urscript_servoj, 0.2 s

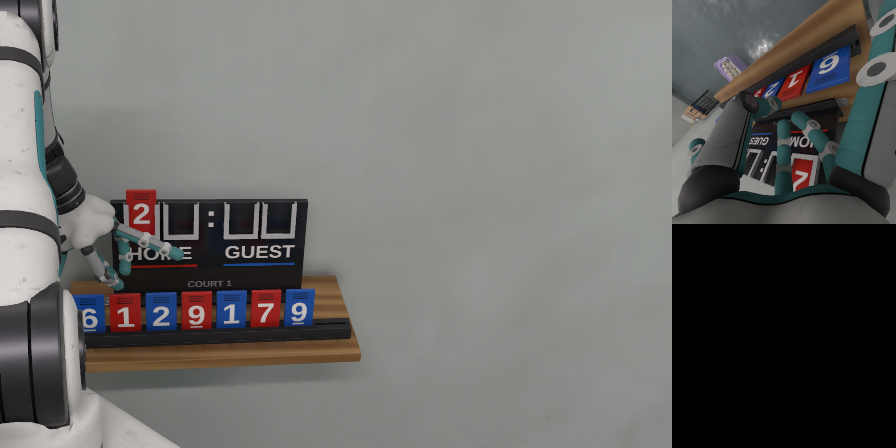R joints -51 50 87 -36 49 31, 520 403 132, 34 -27 -90, 69 73 4, 20, tips 0 -18 147, 113 -37 129, 11 14 147, -10 14 146, -113 -37 129. Torso joints 789. Base. Camera -264 -520 892, 74 48 -47, 58 -81 9
servoj([-0.8986, 0.8794, 1.5186, -0.6243, 0.8469, 0.5386])
rq_move(223)
set_thumb([0.000, -0.018, 0.147])
set_index([0.113, -0.037, 0.129])
set_middle([0.011, 0.014, 0.147])
set_ring([-0.010, 0.014, 0.146])
set_little([-0.113, -0.037, 0.129])
set_torso([0.789])
set_base([0.000, 0.000, 0.0000])

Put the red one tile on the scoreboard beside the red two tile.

servoj([-0.8913, 0.9054, 1.5082, -0.6260, 0.8287, 0.5497])
rq_move(226)
set_thumb([0.000, -0.016, 0.147])
set_index([0.112, -0.037, 0.129])
set_middle([0.010, 0.013, 0.147])
set_ring([-0.010, 0.014, 0.147])
set_base([0.000, 0.000, -0.0006])
